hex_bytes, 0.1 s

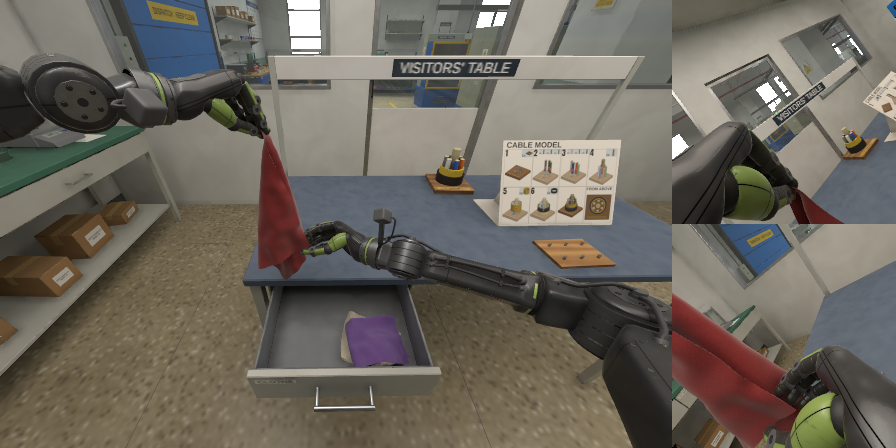R -66 366 425, -96 26 -8, -8 0 100, 30, tips 15 24 124, 21 69 125, 4 69 125, -13 70 122, -28 72 109. L -128 117 436, 44 74 50, -47 67 -58, 0, tips 11 -42 124, 19 -49 125, 2 -50 126, -13 -47 122, -28 -49 110. Base. Head 0 36. Camera 1335, 0 59 81, 100 0 0

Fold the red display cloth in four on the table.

80F804816800800800B07800800800800800800800800800800800800800800800800800800800800800FFF800800800800800800800800800800800800800800800800800800800800
